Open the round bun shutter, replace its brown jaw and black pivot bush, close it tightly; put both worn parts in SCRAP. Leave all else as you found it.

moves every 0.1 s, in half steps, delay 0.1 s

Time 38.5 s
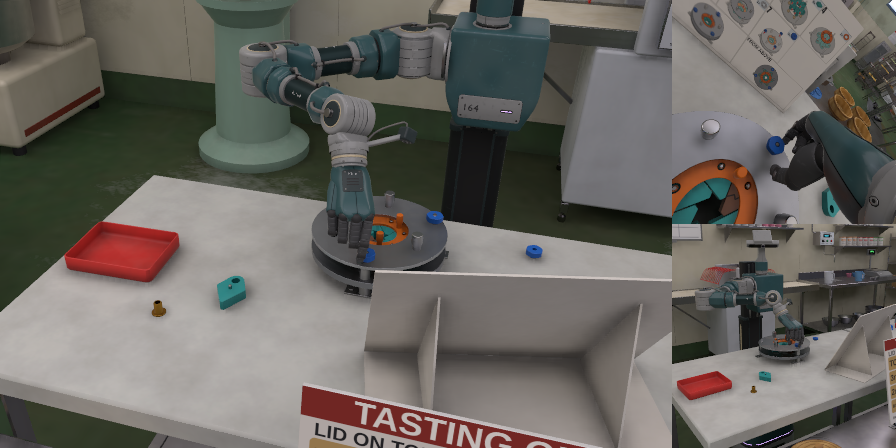C532 R512657484500600499506499400021t515522624i515574626m507544574r490540566l479539559e467613578

R545502464i503487499
R488500443i502489499
R441500453i500498500
R437498497i499501500
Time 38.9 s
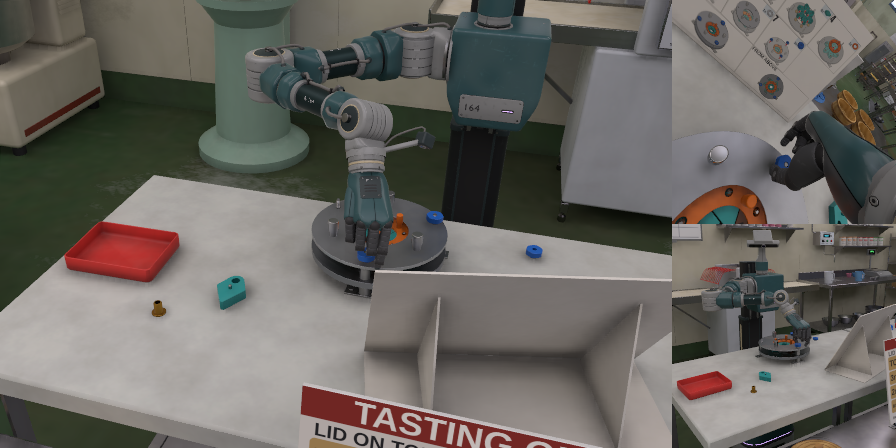C532 R518657478500600500507500400024t520518625i516569625m507544574r490540566l479539559e470613571

R460500539t491509499e477494546
R516500556t493511499
R565496548t498503500
R568498509t501500500
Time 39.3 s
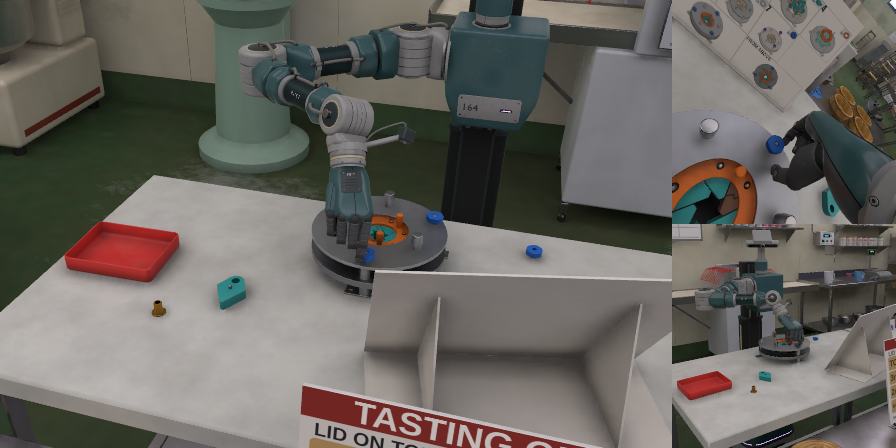C532 R513657485500600499506499400022t514523624i513577626m507544574r490540566l479539559e467612578

R545500464i502488500
R487498445i502489499
R442500455i501498500
R436500495
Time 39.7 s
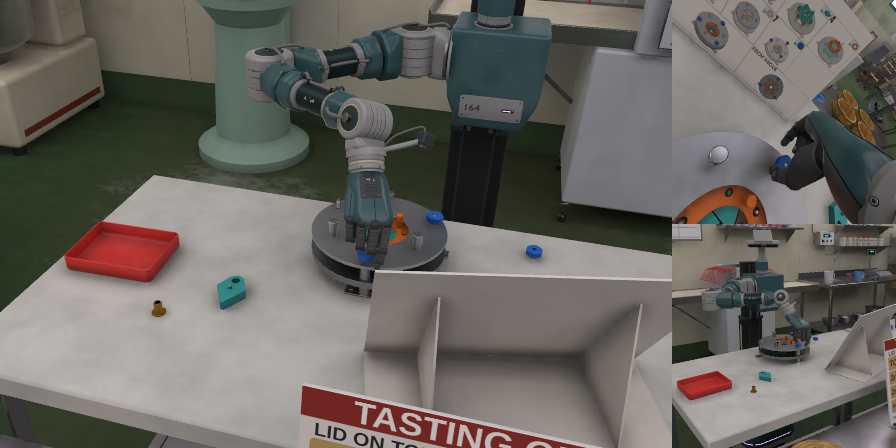C532 R518657478500600500507500400023t520519625i515569625m507544574r490540566l479539559e470613571

R460500537t491507500
R514500557t492511499e481494542
R563498548t498503500i499501500
R568496509i500499500
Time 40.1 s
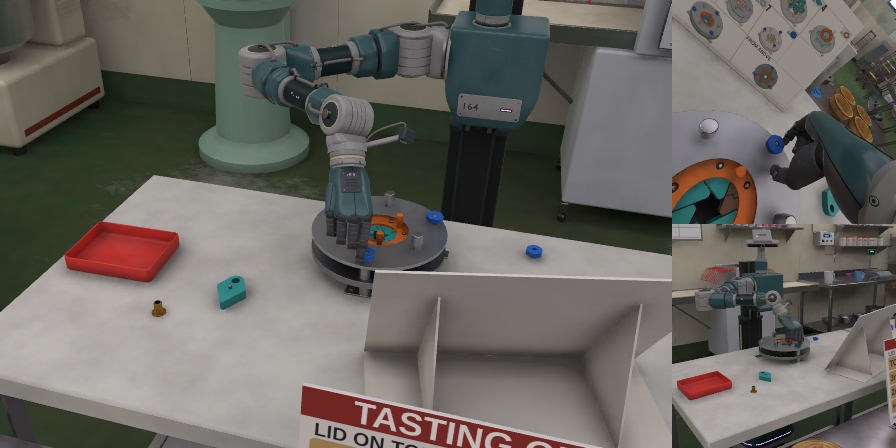C532 R512657485500600499506499400022t514523624i514577626m507544574r490540566l479539559e467613578

R545498466t501499500i502488499
R489498445t501499500i502489499
R441500453i501498500
R436500495i500501500
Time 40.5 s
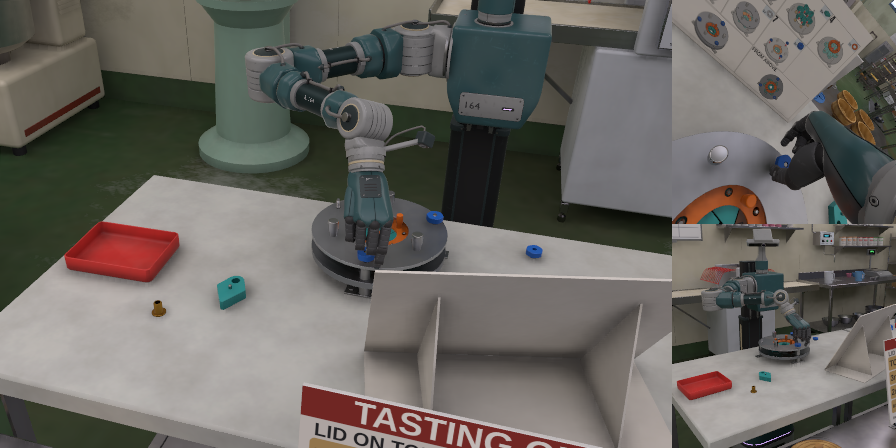C532 R519657479500600500507500400020t515522624i515570625m507544574r490540566l479539559e470613571

R462500539t491509499
R516500558t493512499
R565498548t499503499
R568496509t501500500
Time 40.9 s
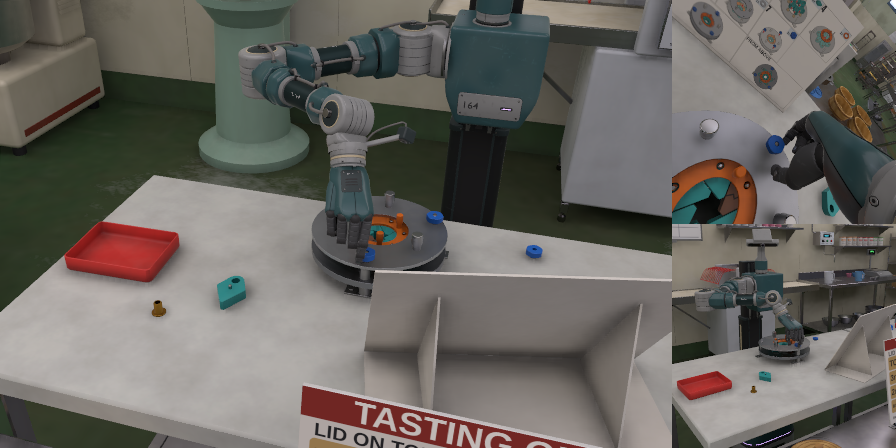C532 R513657485500600499506499400022t513524624i513577626m507544574r490540566l479539559e467613578

R545500464i503488499e522492452
R487498445i502490499
R440498455i500498500
R437498497i499501501
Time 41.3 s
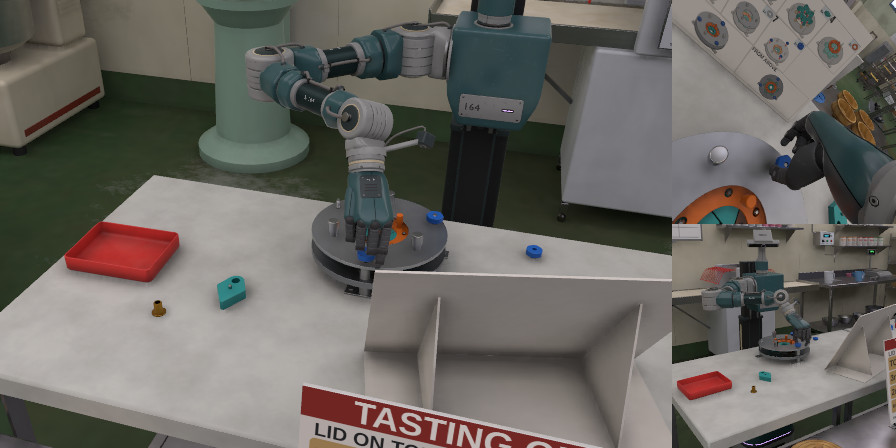C532 R518657478500600500507500400023t520518625i516570625m507544574r490540566l479539559e470612571

R460500539t491508499
R516500556t493511499
R565498548t499503500
R568498507t501500500
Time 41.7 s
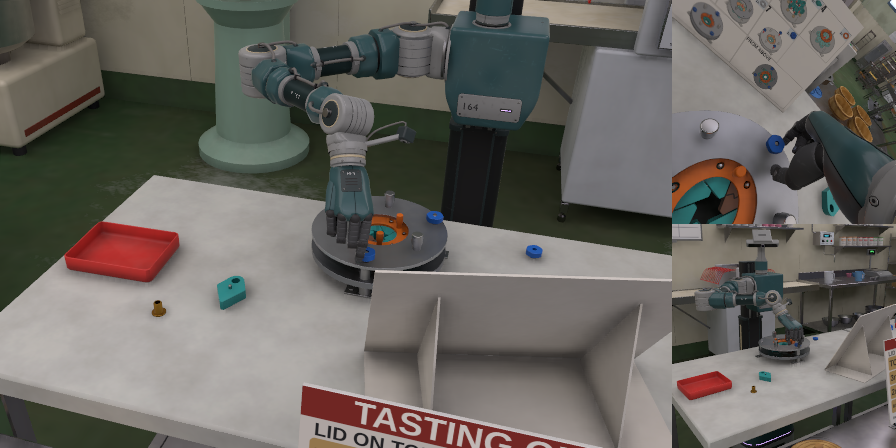C532 R513657485500600499506499400022t514523624i513577626m507544574r490540566l479539559e467613578

R543500464i503488499
R487498445i502490498
R442498455i500498499e503494493
R437500497
